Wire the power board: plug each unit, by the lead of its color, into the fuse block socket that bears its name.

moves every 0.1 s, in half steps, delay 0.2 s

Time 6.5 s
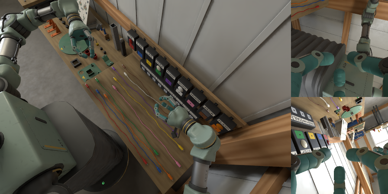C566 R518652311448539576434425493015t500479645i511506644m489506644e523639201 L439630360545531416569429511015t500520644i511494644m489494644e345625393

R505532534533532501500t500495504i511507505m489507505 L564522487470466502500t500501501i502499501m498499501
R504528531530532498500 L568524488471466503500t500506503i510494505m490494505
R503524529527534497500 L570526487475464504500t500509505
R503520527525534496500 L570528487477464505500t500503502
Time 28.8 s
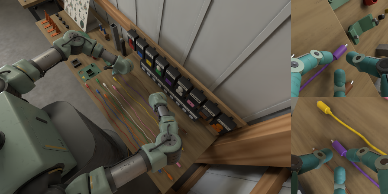C566 R544717293544577453448564556024t500480647i517510646m483510646e518636260 L446717404457577548450436558024t500520647i517490646m483490647e409637384

R510524483 L487524512
R505516491 L492514506
Lm499498501
Rt500504500i499501502m502501502 L494508500499498502500t500495500i498499502m502499501
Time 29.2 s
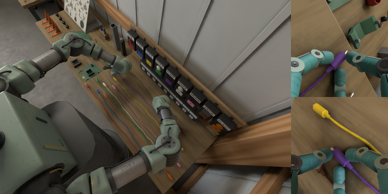C566 R546721291543577452450564558022t500480647i516508645m484508645e518639259 L444721407458577548449436557021t500520647i516493645m484493646e407640384

Rt500505500i498501502m502501502 L496508501i498499502m503499501
R499506496t500505500i498501502m503501502 Lt500495500i498499502
Rt500505500i497501501m503501501 Lt500495500i497499502m503499502
Rt500501500i500503501m500503501 Lt500497499i497498500m502498500
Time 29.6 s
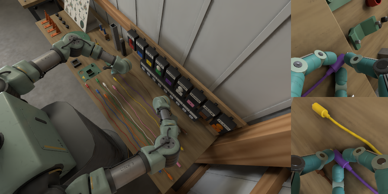C566 R547721291543577452450564558014t500484647i514504645m487505645e518639259 L443721407457577548449436557014t500516647i514495645m486495645e408641384

Rt500504498i496501499m504501499 Lt500496498i496498499m503499499
Rm504501498 Lt500496497i496498498
hold
Rm504501499
